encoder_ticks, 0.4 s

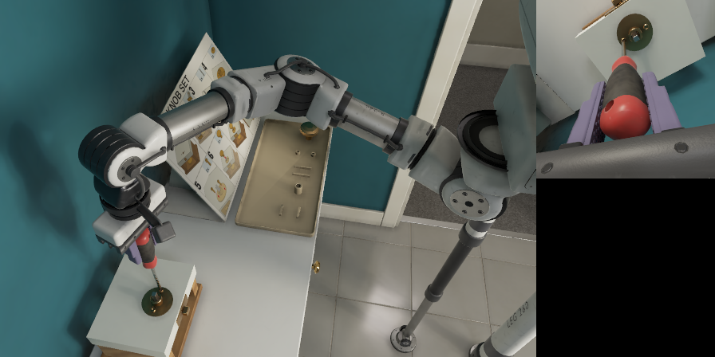R joints 21 103 -79 81 -81 101 -100, 782 200 283, 5 1 -100, 32 95 3, 33. Torso joints 655. Base. Camera 492 546 926, 13 -63 -76, -98 -19 -1
2291,3214,1151,2972,1124,3196,913,33,655,0,0,2048

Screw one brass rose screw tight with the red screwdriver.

2281,3242,1113,2952,1156,3190,1483,24,655,0,0,2048
